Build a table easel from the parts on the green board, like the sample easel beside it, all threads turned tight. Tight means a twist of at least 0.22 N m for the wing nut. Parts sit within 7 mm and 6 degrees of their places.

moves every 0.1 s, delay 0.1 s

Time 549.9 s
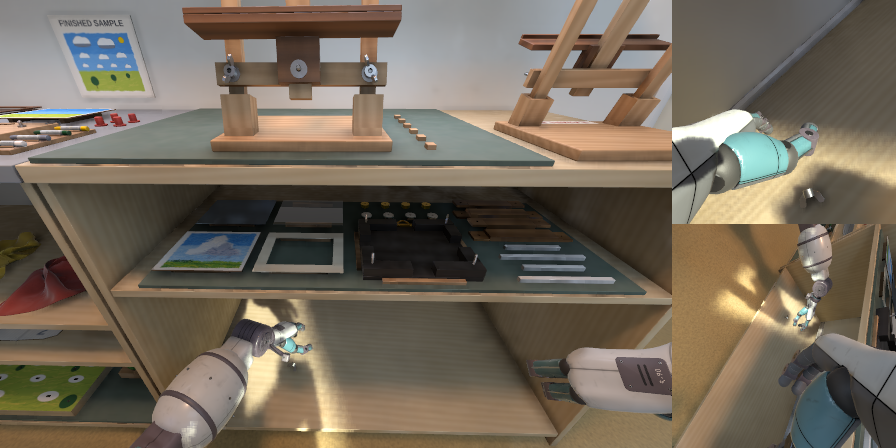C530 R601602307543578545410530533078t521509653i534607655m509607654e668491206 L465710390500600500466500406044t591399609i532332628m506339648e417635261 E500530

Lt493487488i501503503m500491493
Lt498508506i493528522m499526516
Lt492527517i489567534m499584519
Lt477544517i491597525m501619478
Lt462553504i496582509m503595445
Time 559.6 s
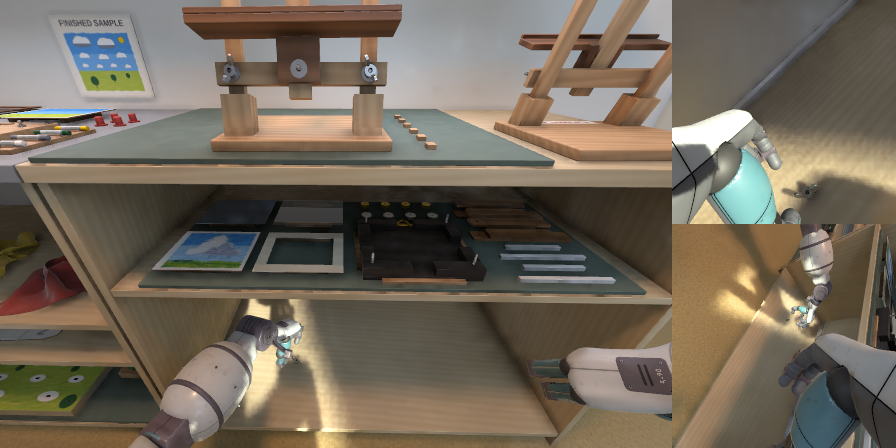C530 R601602307543578545410530533078t521509653i534607655m509607654e668491206 L467711394500600500461500408033t523479639i524406640m509445593e419633266 E500530

L501502500t501492496i502509498
L500502500500501500500t501490498i501505500
L501503500500502500500t500495500i500501499
Lt500498498i500506497m500500498
L501502500500502500500t500502500i500502500m499500500
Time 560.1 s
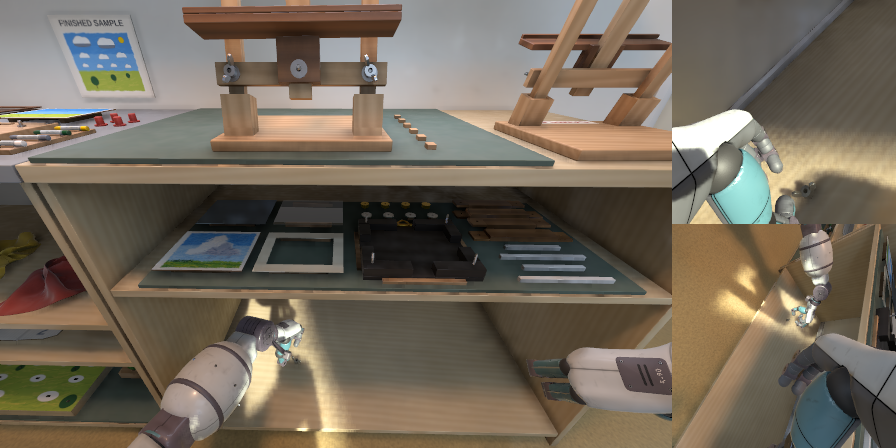C530 R601602307543578545410530533078t521509653i534607655m509607654e668491206 L467712394500600500458500409018t524469634i525415635m509445593e419632266 E500530

L501502500t500498500
L500502500500502500500t500499500i500501501m500500501
L500502500t501491497i502509497m500500497
L500502500499501500500t500499500i500499500m501500500
L501502500499502500500t500500501m500500501
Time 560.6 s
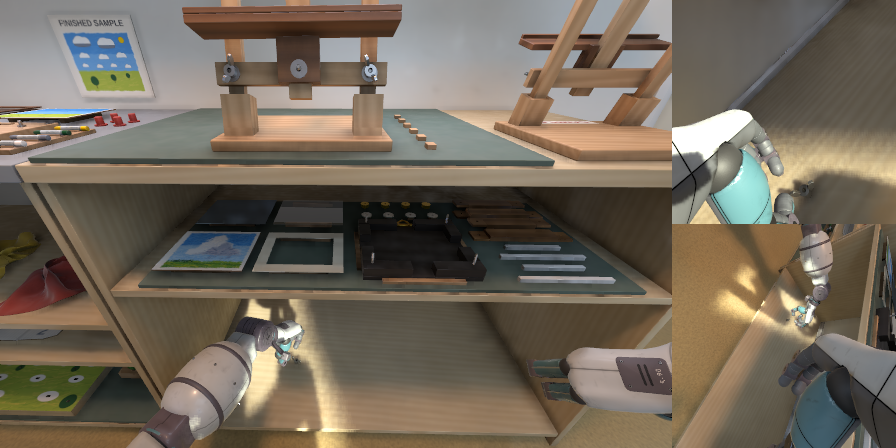C530 R601602307543578545410530533078t521509653i534607655m509607654e668491206 L467713394500600500456500410011t525465632i527422634m508445591e419632267 E500530

L501502500500502500500i499495502
L501502500
L501503500500502500500
hold
L500502500500501500500
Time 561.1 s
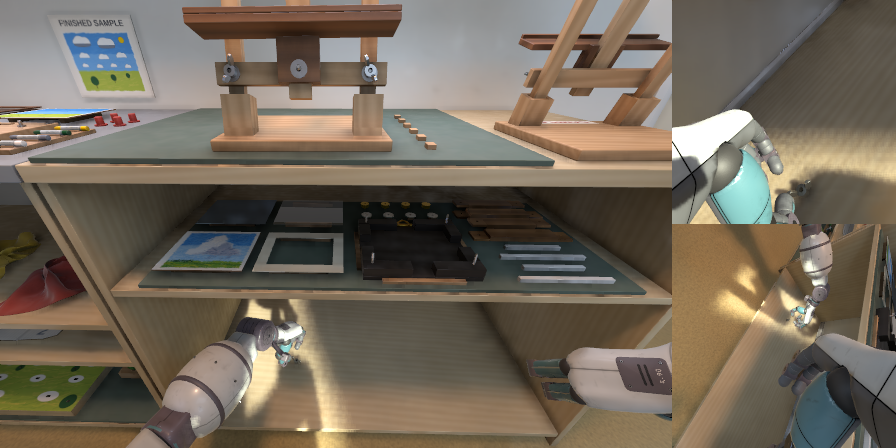C530 R601602307543578545410530533078t521509653i534607655m509607654e668491206 L468714394500600499453499412015t524466633i526417635m508445593e420631268 E500530

hold
hold
hold
L505504497
L509510495
L507518495
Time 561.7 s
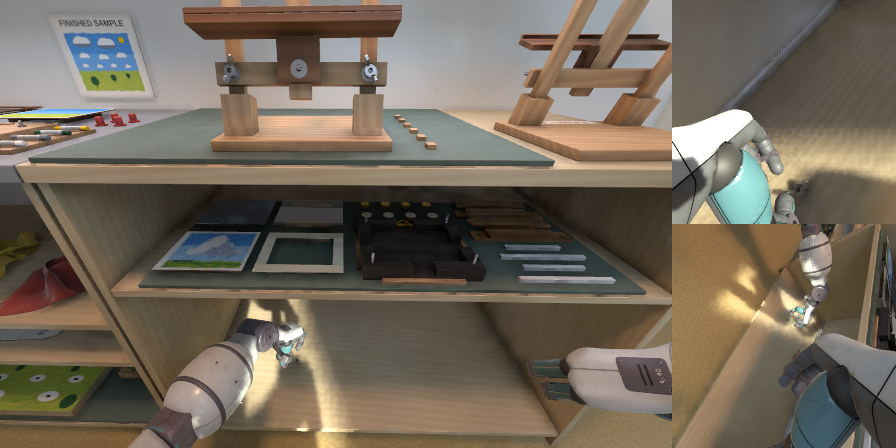C530 R601602307543578545410530533078t521509653i534607655m509607654e668491206 L469716393500600499452499412015t524466633i526418635m508445593e420632268 E500530

L502521498
L500518500
L500510501
hold
hold
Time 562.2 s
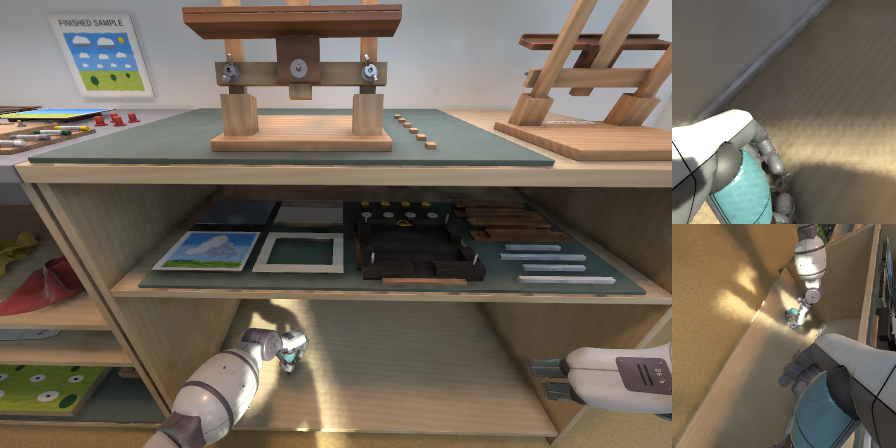C530 R601602307543578545410530533078t521509653i534607655m509607654e668491206 L470724393500600499452499412015t524466633i526418635m508445593e425632269 E500530

L500501500
hold
Lt500498500i500502500
Lt500495500i501505500
hold
Li501505500
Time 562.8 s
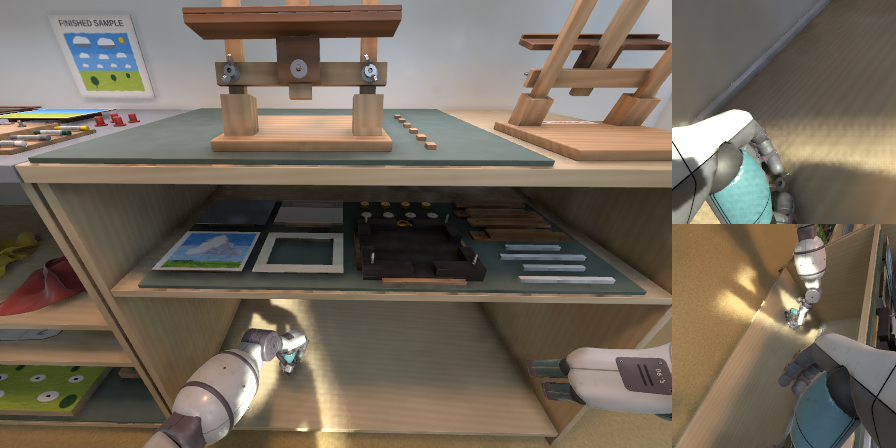C530 R601602307543578545410530533078t521509653i534607655m509607654e668491206 L470724393500600499452499412012t524465633i526419635m508445593e425632269 E500530

Lt500498500i500505500
hold
Lt500498500i500505501
Lt500497500i501505501
Lt500501500i500500499
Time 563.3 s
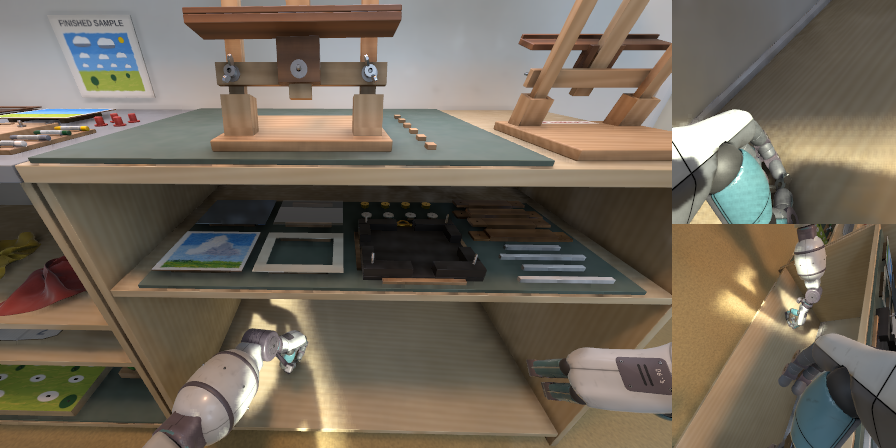C530 R601602307543578545410530533078t521509653i534607655m509607654e668491206 L470724393500600499452499412004t525461634i527427636m508445593e425632269 E500530

Lt500498498i500501498m500500498
Lt500497498i500502498m500501496
Lt500496498i500503499
L500499500t500497499m500500496
Li500503499m500500496
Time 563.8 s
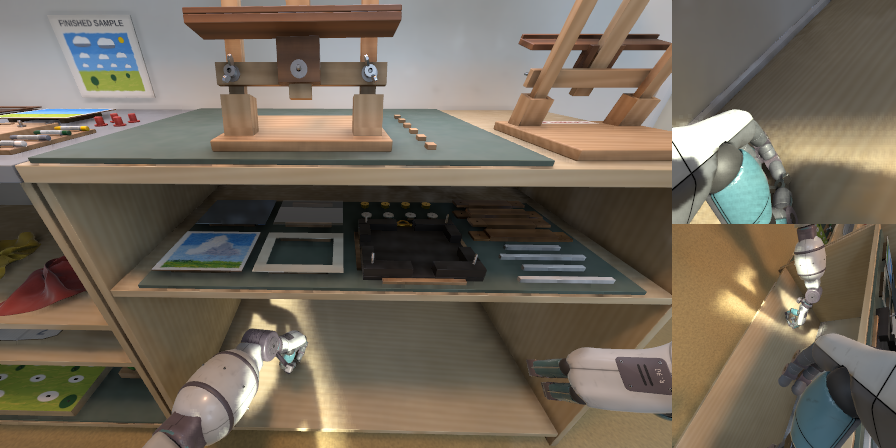C530 R601602307543578545410530533078t521509653i534607655m509607654e668491206 L470724393500600499452499412003t524460633i527428635m508446590e425632269 E500530

Lm500500496
Lt500497499m500500496
L500498500m500500496
L500495500
L500492500i501504499m500499497
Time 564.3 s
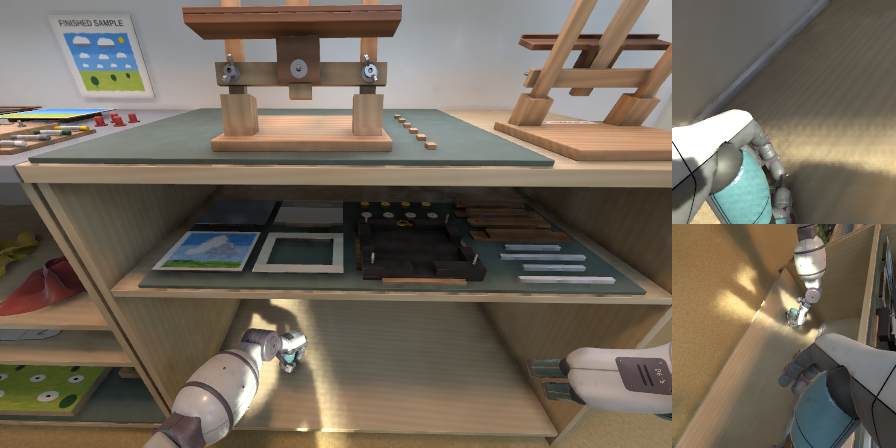C530 R601602307543578545410530533078t521509653i534607655m509607654e668491206 L470724392500600499452499412003t524460633i527428635m509446584e425632269 E500530

L500491500
L500489500
L500488500
L500487501
L500488500
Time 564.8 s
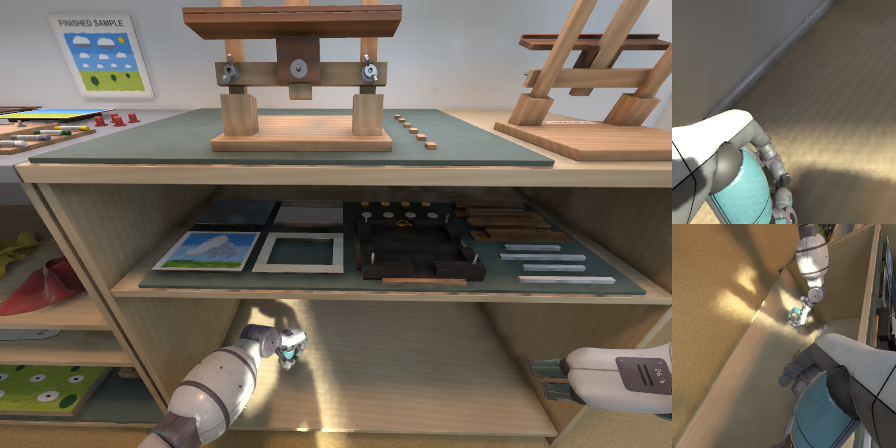C530 R601602307543578545410530533078t521509653i534607655m509607654e668491206 L470719392500600499452499412003t524460633i527428635m509445581e422633267 E500530

L500490500
L500493500
hold
L500499500
hold
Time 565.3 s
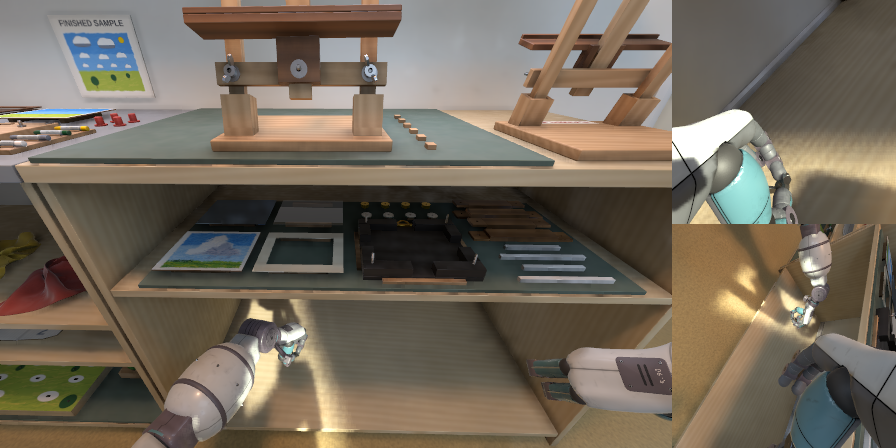C530 R601602307543578545410530533078t521509653i534607655m509607654e668491206 L470714392500600499452499412003t524460633i527428635m509445581e420632267 E500530

hold
L502497496501501500500
L504493491503501501500
L510488483506502504500
L516484478509504507500e488512473
L518481474512506509500e487512470
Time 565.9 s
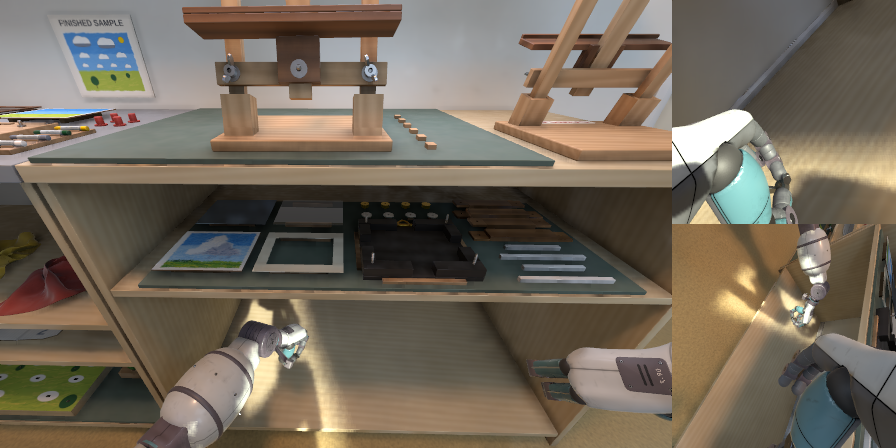C530 R601602307543578545410530533078t521509653i534607655m509607654e668490206 L472711389497600504451502413003t524460633i527428635m509445581e418635262 E500530

L518479472513507510500t501496499e487511469
L516476468512509510500e485510469
L514473466512510510500e483508470
L512472465511511510500
L511471463511511510500
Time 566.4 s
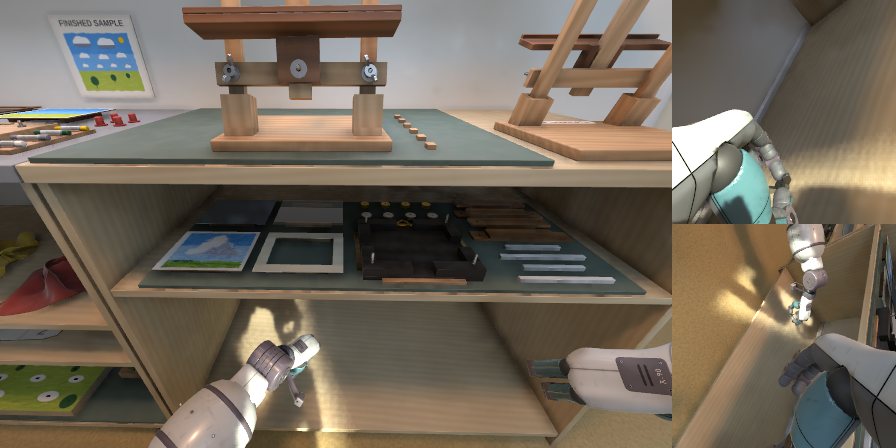C530 R601602307543578545410530533078t521509653i534607655m509607654e668491206 L480698374482594528438511422003t524460633i527428636m509445581e410640245 E500530

L509471463511512509500
L509472463511512509500
L508472464511512509500
L507472464510512509500
L507473464510512509500
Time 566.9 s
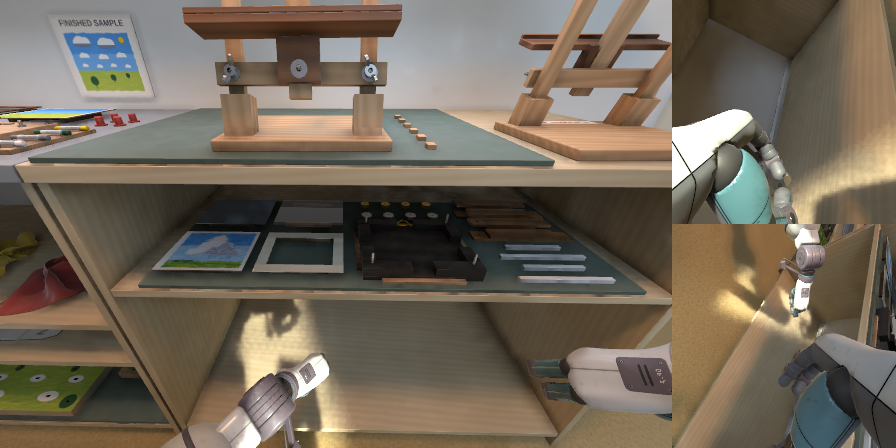C530 R601602307543578545410530533078t521509653i534607655m509607654e668490206 L485682355476582551421514440003t524460633i527428636m509445581e398640231 E500530

L506474465511512508500
L505476465512512508500
L505476466512513508500
L505477466512512507500
L505478467512512507500e477486483
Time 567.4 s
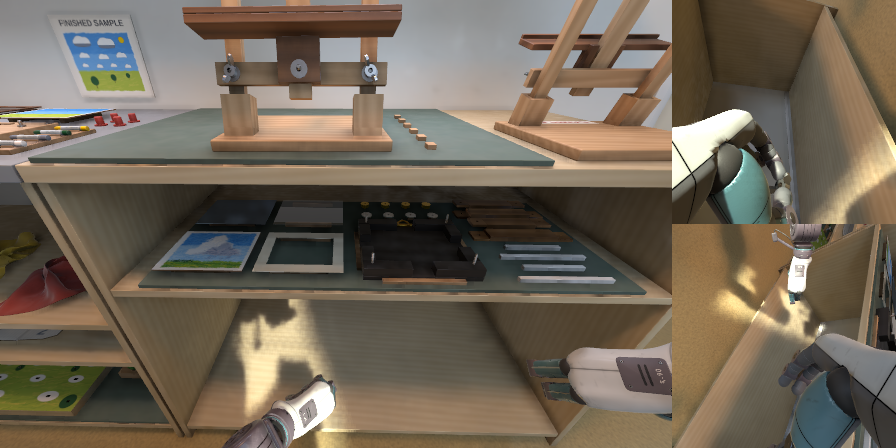C530 R601602307543578545410530533078t521509653i534607655m509607654e668490206 L488667337478566572408511462003t524460633i527428636m509445581e386636219 E500530

L504479468512512507500
L503480469513512506500
L503480469514511506500
L503478469514511506500
L502476473513510505500
